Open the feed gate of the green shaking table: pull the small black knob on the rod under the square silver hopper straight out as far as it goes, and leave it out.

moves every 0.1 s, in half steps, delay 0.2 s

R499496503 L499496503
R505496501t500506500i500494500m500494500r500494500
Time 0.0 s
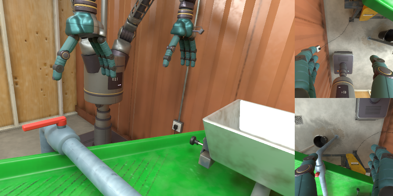C517 R440534435500600501567500574202t500381732i537616735m500616735r463616735e385389515 L549517505500600500433500426202t500620732i537383734m500383734r463383734e504394602

R512498497499500498500t500511500i500489500m500489500r500489500 L500496504
R526500489499502494500t500511500i500489500m500489500r500489500
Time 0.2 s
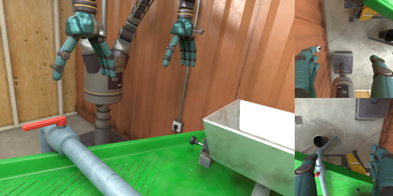C517 R440534435500600501567500574202t500381732i537616735m500616735r463616735e385389515 L549517505500600500433500426202t500620732i537383734m500383734r463383734e504394602

R542502480497502490500t500509499i500489499m500489499r500489499
R559504470496502486500t500507499i500489499m500489499r500489499
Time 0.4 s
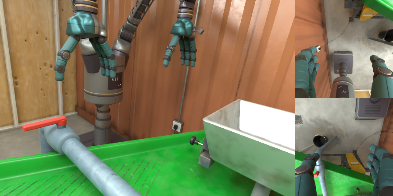C517 R442534434501600501567499574189t500389733i537607735m500607735r463607735e386390514 L550517505500600500433500426202t500620732i537383734m500383734r463383734e504394602

R575508461495502484500t500506500i500489500m500489500r500489500
R584510453493504481500t500507500i500488500m500488500r500488500
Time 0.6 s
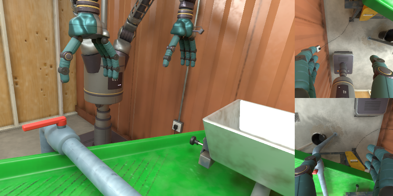C517 R448535432505600500567497574177t500395732i537600735m500600735r463600735e387391513 L550517505500600500433500426202t500620732i537383734m500383734r463383734e504394602

R589512455494504478500t500508500i500487500m500487500r500487500
R587512454494504478500t500508500i500488500m500488500r500488500
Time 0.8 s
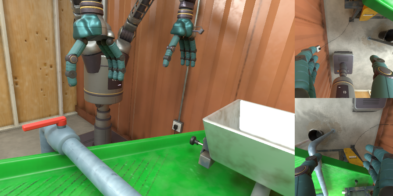C517 R457536427511599499568494573167t500398732i537593735m500593735r463593735e389394509 L550517505500600500433500426202t500620732i537383734m500383734r463383734e504394602

R587512454492502479500t500509499i500488500m500488500r500488500
R588512456491502477500t500509499i500488500m500488500r500488500
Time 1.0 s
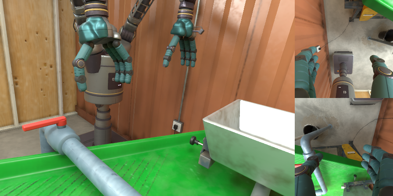C517 R467538421518598497569490572153t500403732i537584734m500584734r463584734e391399505 L550517505500600500433500426202t500620732i537383734m500383734r463383734e504394602

R588514456491504477500t500510500i500488500m500488500r500488500
R587514454491506477500t500511500i500488500m500488500r500488500
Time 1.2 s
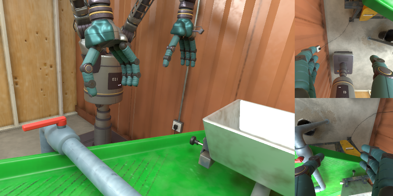C517 R476540416524597496568486572140t500409732i537577734m500577734r463577734e394403501 L550517505500600500433500426202t500620732i537383734m500383734r463383734e504394602

R588514456491504477500t500512500i500488500m500488500r500488500
R588516456491504477500t500512500i500488500m500488500r500488500
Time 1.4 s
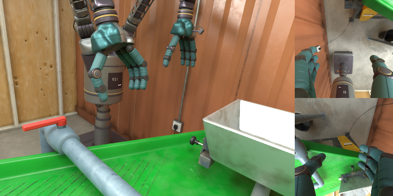C517 R486542411531595494568482571127t500414732i537570734m500570734r463570734e396408498 L550517505500600500433500426202t500620732i537383734m500383734r463383734e504394602

R588518456491504477500t500512500i500489500m500489500r500489500
R586520457491504477500t500511500i500495500m500495500r500495500
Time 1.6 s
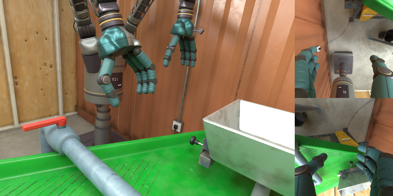C517 R496544406537592492568478570113t500421732i537562734m500562734r463562734e399414494 L550517505500600500433500426202t500620732i537383734m500383734r463383734e504394602

R586522457491504477500t500512500i500496500m500496500r500496500
R584526458491506477500t500512500
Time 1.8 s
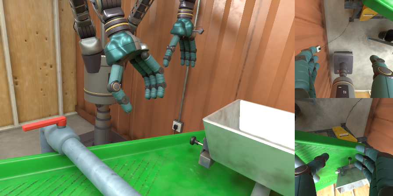C517 R506546400544589490567475570099t500428732i537555734m500555734r463555734e402421490 L550517505500600500433500426202t500620732i537383734m500383734r463383734e504394602

R587526458490506476500t500512500
R586530461491504477500t500506500i500495500m500495500r500495500
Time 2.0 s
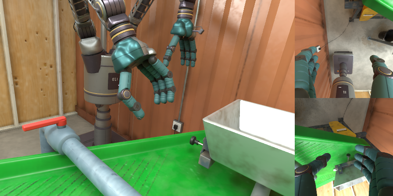C517 R515549395550586489566471569091t500435732i537554734m500554734r463554734e405428487 L550517505500600500433500426202t500620732i537383734m500383734r463383734e504394602

R584536462491504477500t500501500i500499500m500499500r500499500
R576536467490506478500t500503500i500499500m500499500r500499500
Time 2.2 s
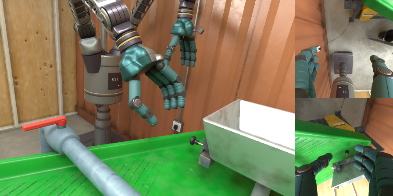C517 R525552391556582486565467569083t500441732i537553735m500553735r463553735e408436484 L550517505500600500433500426202t500620732i537383734m500383734r463383734e504394602

R559534477492506482500t500502500i500502500m500502500r500502500
R539524487494504485500
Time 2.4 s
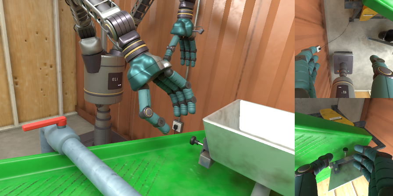C517 R534557386561578485563464569081t500442732i537551735m500551735r463551735e412446481 L550517505500600500433500426202t500620732i537383734m500383734r463383734e504394602

R522516494494502490500t500501500
R510506497
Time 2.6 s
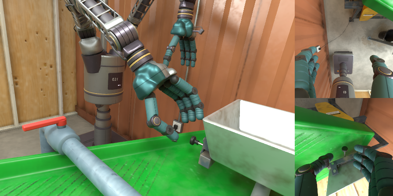C517 R541561384565574483562462568080t500444732i537552735m500552735r463552735e415454479 L550517505500600500433500426202t500620732i537383734m500383734r463383734e504394602

hold
hold
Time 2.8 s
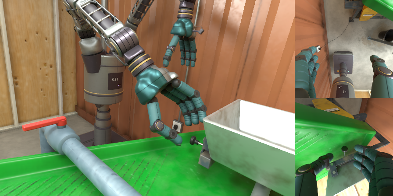C517 R543562383567572482561461568081t500444732i537553735m500553735r463553735e415458479 L550517505500600500433500426202t500620732i537383734m500383734r463383734e504394602

R498494504499502498500
hold
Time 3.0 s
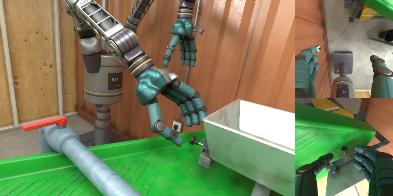C517 R543563383567572481561461569081t500444732i537553735m500553735r463553735e415459479 L550517505500600500433500426202t500620732i537383734m500383734r463383734e504394602

R500496504i500499500m500499500r500499500
R505500504t500506500i500494500m500494500r500494500
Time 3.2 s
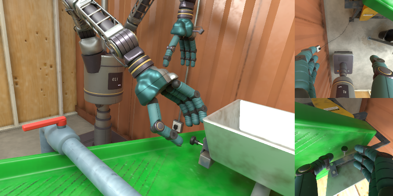C517 R543563383567572480562461568080t500444732i537553735m500553735r463553735e415458478 L550517505500600500433500426202t500620732i537383734m500383734r463383734e504394602

R508506502t500512500i500488500m500488500r500488500
R516514500t500512500i500488500m500488500r500488500
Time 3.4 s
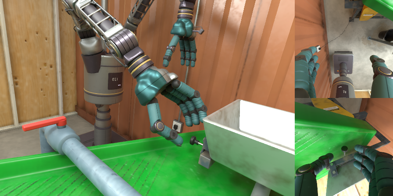C517 R543563383567571480562461568080t500444732i537552735m500552735r463552735e414458478 L550517505500600500433500426202t500620732i537383734m500383734r463383734e504394602

R524520498t500513500i500488500m500488500r500488500
R529528497t500513500i500488500m500488500r500488500
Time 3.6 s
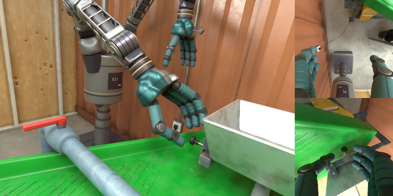C517 R544564383567572481562461568065t500451732i537545735m500545735r463545735e416460478 L550517505500600500433500426202t500620732i537383734m500383734r463383734e504394602

R530528496t500513500i500488500m500488500r500488500
R525524499t500513500i500488500m500488500r500488500
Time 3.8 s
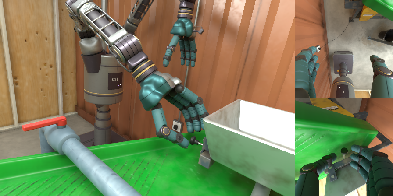C517 R547567382567572481561460568051t500458732i537538735m500538735r463538735e419464479 L550517505500600500433500426202t500620732i537383734m500383734r463383734e504394602

R519514501t500513500i500488500m500488500r500488500
R507506500t500513500i500488500m500488500r500488500
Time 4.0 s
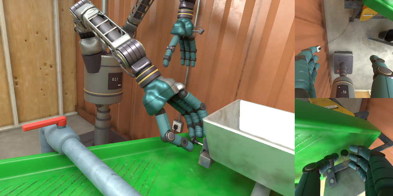C517 R550571381567572482561460568035t500466732i537530735m500530735r463530735e423469479 L550517505500600500433500426202t500620732i537383734m500383734r463383734e504394602

Rt500504498i500498499m500498499r500498499
Rt500511496i500495498m500494498r500495498
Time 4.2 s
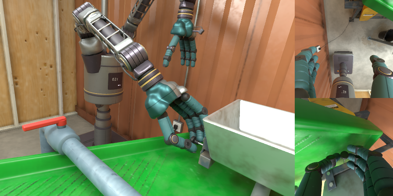C517 R552573381567572481561460568020t500474732i537522735m500522735r463522735e426473480 L550517505500600500433500426202t500620732i537383734m500383734r463383734e504394602

Rt500518491i500492496m500490495r500492496 L499498503
Ri500491497m500489496r500491497
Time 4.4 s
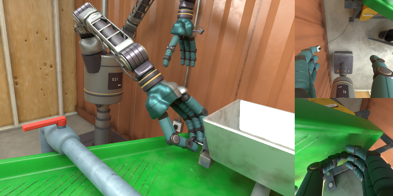C517 R552573381567572481562461568015t500478731i537520734m500521735r463520734e426473480 L550517505500600500433500426202t500620732i537383734m500383734r463383734e504394602

Rt500514494m500489496
R500492507t500514494i500497499m500486495r500497499
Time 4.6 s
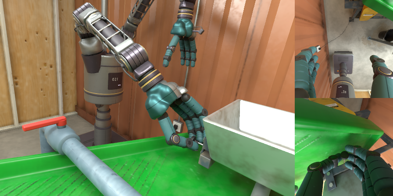C517 R552573380567571480562461568011t500482729i537514732m500521734r463514732e426473480 L550518505500600500433500426202t500620732i537383734m500383734r463383734e504394602

Rt500517493i500497499m500485495r500497499
Rt500518491i500497498m500484494r500497498
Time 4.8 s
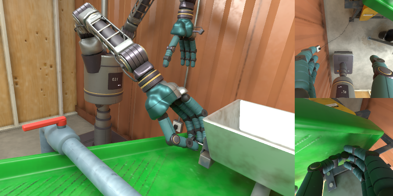C517 R552573380567571481561461569010t500483729i537511731m500521734r463511731e426474480 L550518505500600500433500426202t500620732i537383734m500383734r463383734e504394602

R498492508t500520491i500495498m500482493r500496498
R494492513i500496499m500481493r500497499
R486492520
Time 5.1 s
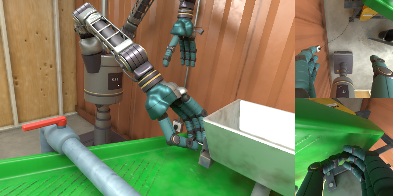C517 R552573380567571481561461569010t500484729i537509730m500522734r463509730e426474480 L550518505500600500433500426202t500620732i537383734m500383734r463383734e504394602

R480492526i500499500m500480493
R476492530r500499500
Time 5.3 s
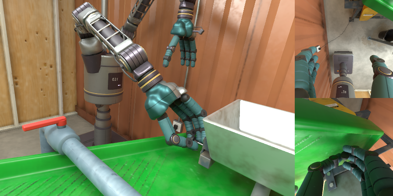C517 R552573381567571481561461569009t500484729i537507729m500522734r463507729e425473480 L550518505500600500433500426202t500620732i537383734m500383734r463383734e504394602

R473492532i500499500m500479493
R473492532
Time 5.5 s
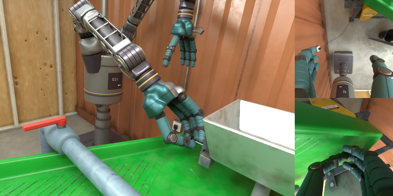C517 R549573383567571480561461569009t500484729i537507730m500522734r463506729e421469479 L550518505500600500433500426202t500620732i537383734m500383734r463383734e504394602

R474492531
R481492527
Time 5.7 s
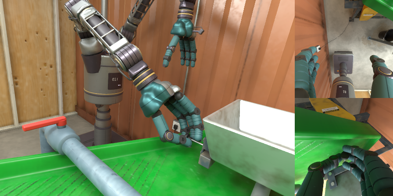C517 R547573385567571480562461569009t500484729i537507730m500522735r463506729e417465478 L550518505500600500433500426202t500620732i537383734m500383734r463383734e504394602

R487494521
R495494515
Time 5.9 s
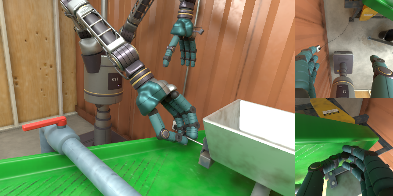C517 R544573388567571479562461569009t500484729i537507730m500521735r463505729e413461478 L550518505500600500433500426202t500620732i537383734m500383734r463383734e504394602

R495494515
Rt500519492r500500501 L499494505
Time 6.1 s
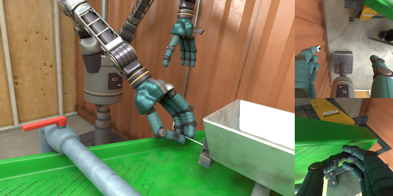C517 R543573389568571479561461569009t500483730i537506730m500521735r463505729e411460477 L550518505500600500433500426202t500620732i537383734m500383734r463383734e504394602

hold
R494494513t500518492i500500501m500481493
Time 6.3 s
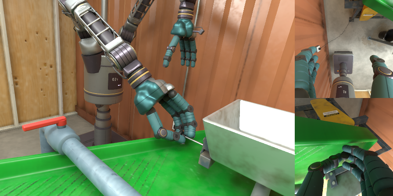C517 R543573389568571480561461569009t500483730i537506730m500521735r463505729e411460477 L550518505500600500433500426202t500620732i537383734m500383734r463383734e504394602

R497494511t500509496i500501500m500491497
R501494509t500500499i500500499m500499500
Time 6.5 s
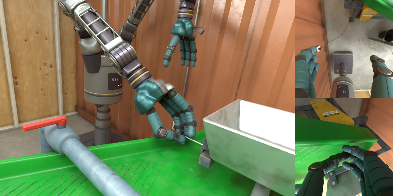C517 R543573389568571480561461569010t500483730i537506730m500521735r463506730e411460477 L550517505500600500433500426202t500620732i537383734m500383734r463383734e504394602

Rt500499500i500501500m500501500r500501500
R500496507t500499499i500502500m500502499r500502499
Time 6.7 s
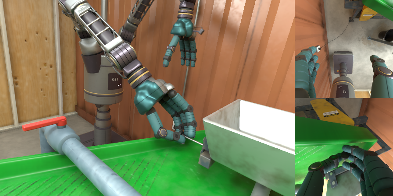C517 R543573389568571480561461569010t500483730i537506730m500521735r463506730e411460477 L550517505500600500433500426202t500620732i537383734m500383734r463383734e504394602

Rt500499499i500503500m500503499r500503499
Rt500498499i500505501m500503500r500504500
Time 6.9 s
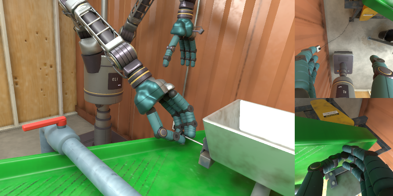C517 R543573389568571481561461569013t500481731i537506729m500522735r463506730e412460477 L549517505500600500433500426202t500620732i537383734m500383734r463383734e504394602

R496490505t500490500i500517503m500508500r500515503
R492480502t500481501i500522504m500512500r500522504
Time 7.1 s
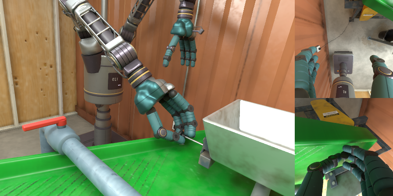C517 R543573389567571480561461568015t500480731i537508729m500523735r463507729e412460478 L550517505500600500433500426202t500620732i537383734m500383734r463383734e504394602

R482462501t500474501i500525503m500516500r500526504
R470444504t500479501i500522502m500517500r500524503
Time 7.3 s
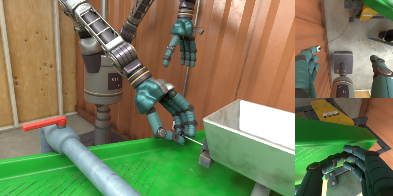C517 R542573389567571480562461568021t500477731i537514731m500526735r463512730e412460478 L550518505500600500433500426202t500620732i537383734m500383734r463383734e504394602

R453434511t500483500i500521501m500517500r500522501
R438430520t500489500i500516501m500513500r500516501
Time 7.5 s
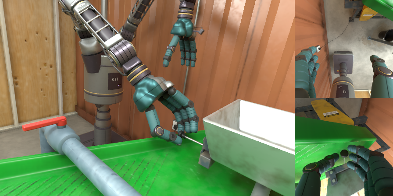C517 R541570389567571480562461568045t500462731i537530733m500536735r463529733e410457478 L550518505500600500433500426202t500620732i537383734m500383734r463383734e504394602

R435436527m500506500e450440510
R440444528t500497500i500504500r500504500
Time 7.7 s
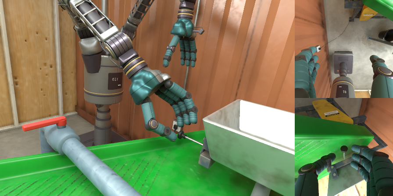C517 R536563390567571479562461568067t500451732i537543734m500547735r463543734e405450478 L550517505500600500433500426202t500620732i537383734m500383734r463383734e504394602

R456460524
R470476515
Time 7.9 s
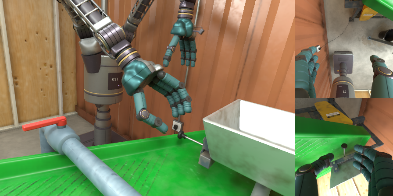C517 R529556392567571479562461568079t500446732i537551735m500552735r463551735e398442480 L550517505500600500433500426202t500620732i537383734m500383734r463383734e504394602

R485488511
hold
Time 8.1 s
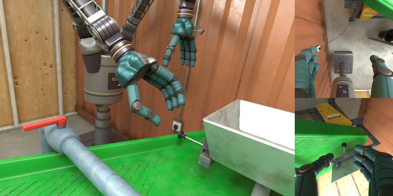C517 R524552395567571479562461568079t500445732i537552735m500552735r463552735e393436482 L550517505500600500433500426202t500620732i537383734m500383734r463383734e505394602

L500496504
hold
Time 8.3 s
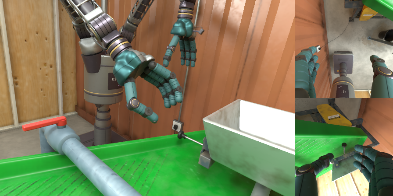C517 R522551396567571479562461568079t500445732i537553735m500552735r463552734e391435482 L550517505500600500433500426202t500620732i537383734m500383734r463383734e505394602

hold
hold
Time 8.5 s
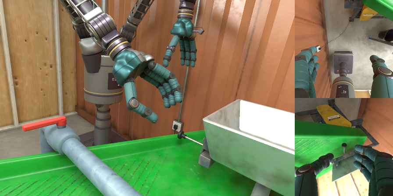C517 R522551396567571480562461568079t500445732i537553735m500552735r463552734e391435482 L550518505500600500433500426202t500620732i537383734m500383734r463383734e504394602

R500494504
R500492504
R500490507
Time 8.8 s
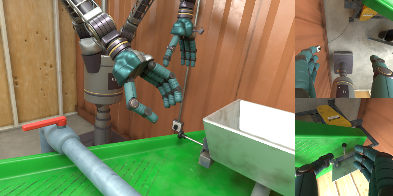C517 R522551396567571480562461568079t500445732i537553735m500552735r463552734e391435482 L550517505500600500433500426202t500620732i537383734m500383734r463383734e504394602

hold
L498496504
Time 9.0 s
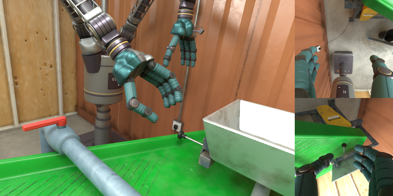C517 R522550396567571480562461568079t500445732i537553735m500552735r463552734e391435482 L550517505500600500433500426202t500620732i537383734m500383734r463383734e504394602

hold
hold
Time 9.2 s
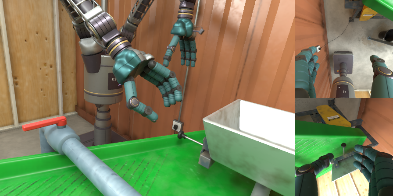C517 R522550396567571480562461568079t500445732i537553735m500552735r463553734e391434482 L550517505500600500433500426202t500620732i537383734m500383734r463383734e504394602

hold
hold
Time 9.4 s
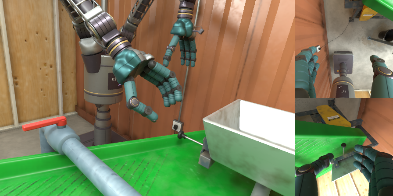C517 R522550396567571480562461568079t500445732i537553735m500552735r463553734e391434482 L549517505500600500433500426202t500620732i537383734m500383734r463383734e504394602

hold
hold
